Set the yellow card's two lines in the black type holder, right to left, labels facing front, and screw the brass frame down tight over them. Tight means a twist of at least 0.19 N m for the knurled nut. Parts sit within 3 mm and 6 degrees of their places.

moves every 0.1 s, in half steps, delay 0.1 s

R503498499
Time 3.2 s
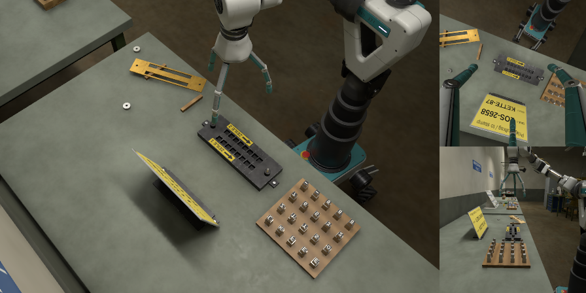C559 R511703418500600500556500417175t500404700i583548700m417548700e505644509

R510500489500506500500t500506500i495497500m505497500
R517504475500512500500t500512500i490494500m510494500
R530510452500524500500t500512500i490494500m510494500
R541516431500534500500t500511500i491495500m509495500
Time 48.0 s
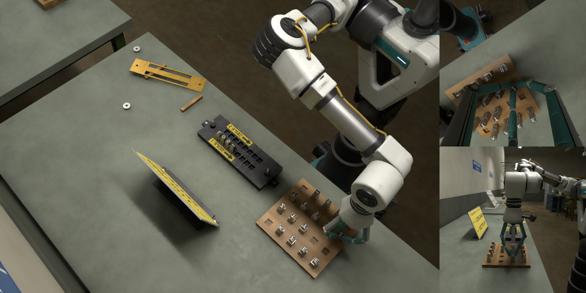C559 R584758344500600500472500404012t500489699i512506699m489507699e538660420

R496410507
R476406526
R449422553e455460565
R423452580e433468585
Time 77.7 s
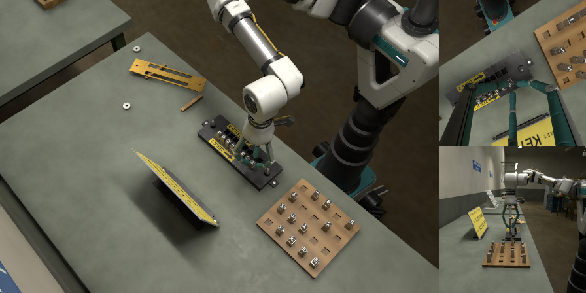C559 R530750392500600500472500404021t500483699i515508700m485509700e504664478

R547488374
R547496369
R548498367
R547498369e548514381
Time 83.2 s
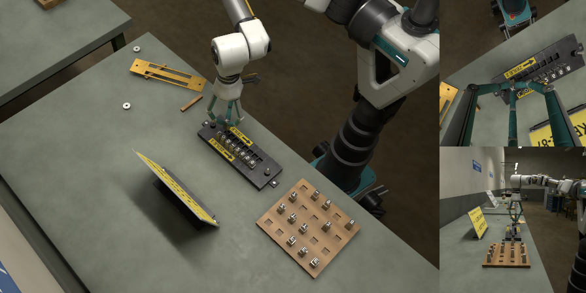C559 R509751429500600500472500404011t500488699i510505699m490506699e505672519

R504528497
R503528499m508493497
R503524499e500506504
R504516500e500506504
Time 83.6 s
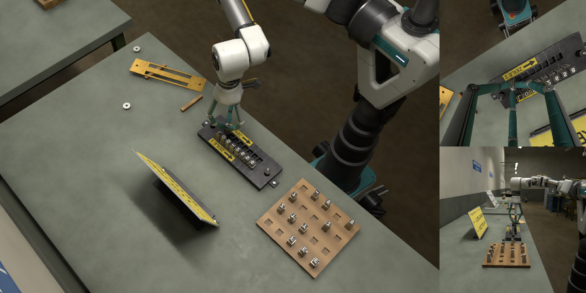C559 R510756428500600500472500404011t500487699i510505699m489506700e504674519

Re501504507
hold
hold
Rt500505498i495497498m507495497
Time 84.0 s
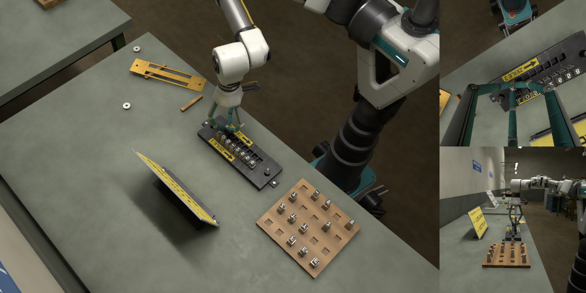C559 R510758428500600500472500404011t500488699i510505699m489506700e504674519

Rt500502499i498499499m502498499
Rt500499500i501500500m499500500
Rt500499500i501501500m499501500
Rt500498500i502501500m499501500
Rt500498500i502501500m498501500
Rt500498500i502501500m498501500
Ri502501500m498501500
R503494499t500499500i502501500
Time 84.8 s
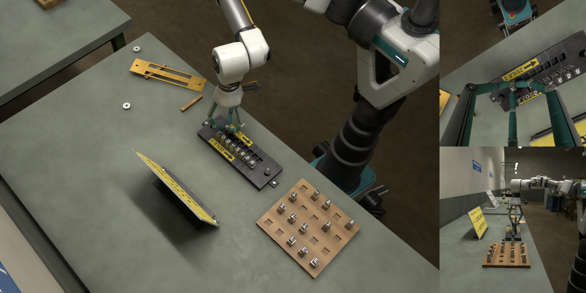C559 R510758428500600500472500404019t500484699i513507699m486508700e504674519

R503478499
R505460494i501501500
R517448470
R534448441e493466447
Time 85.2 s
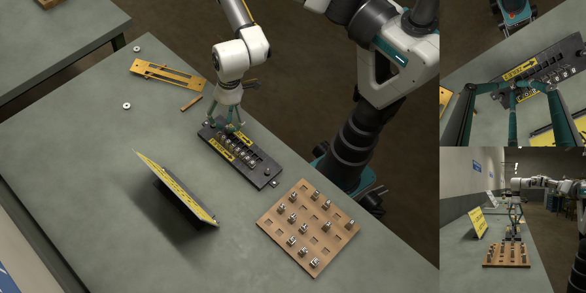C559 R510753427500600500472500404022t500483699i515508699m485509700e504672518

R547462409e488462412
R557478390
R563492382
R565498378
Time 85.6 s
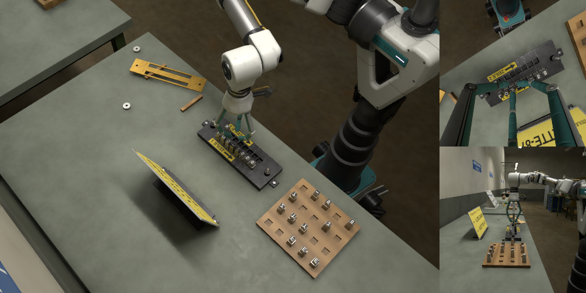C559 R518749411500600501472501404022t500483699i515509699m485509700e502667500

R567498379e502486374
R567498379e510488371
R567498379e517488375
R567498379
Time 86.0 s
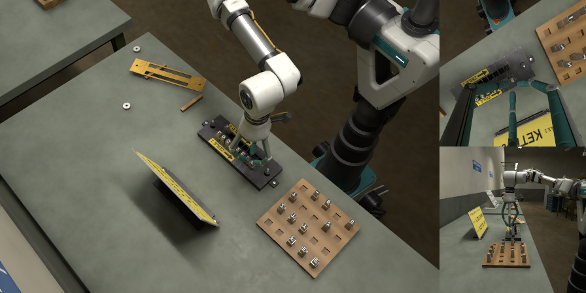C559 R527749394500600501472501404022t500483699i515509699m485509700e503664483

R567498379
R567498379
R565498378
R565498378e548508385
